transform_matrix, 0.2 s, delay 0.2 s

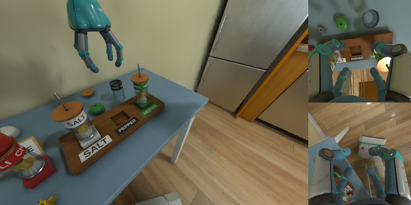R 296 -414 1124, -1 0 -100, -80 59 1, 49, tips 0 -31 123, 32 0 123, 0 31 123, -32 0 123. L 476 58 1019, 0 0 -100, 93 -36 0, 69, tips 0 41 123, 41 0 123, 0 -41 123, -41 0 123. Base. Head -13 42. Camera 158 -18 1129, 73 -16 -67, -22 -98 0
right matrix: -0.595 -0.804 -0.012 0.296 -0.804 0.595 0.001 -0.414 0.006 0.011 -1.000 1.124; gripper: 0.049; thumb: 0.000 -0.031 0.123; index: 0.032 0.000 0.123; middle: 0.000 0.031 0.123; ring: -0.032 0.000 0.123
left matrix: 0.361 0.932 -0.003 0.476 0.932 -0.361 -0.005 0.058 -0.006 -0.001 -1.000 1.019; gripper: 0.069; thumb: 0.000 0.041 0.123; index: 0.041 0.000 0.123; middle: 0.000 -0.041 0.123; ring: -0.041 0.000 0.123
base: 0.000 0.000 0.000
head: -0.221 0.731

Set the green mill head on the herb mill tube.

right matrix: -0.594 -0.804 -0.012 0.296 -0.804 0.595 0.001 -0.414 0.006 0.010 -1.000 1.125; gripper: 0.050; middle: 0.000 0.032 0.123
left matrix: 0.295 0.956 -0.001 0.485 0.956 -0.295 0.002 0.119 0.002 -0.002 -1.000 0.943; index: 0.042 0.000 0.123; ring: -0.042 0.000 0.123
head: -0.222 0.729
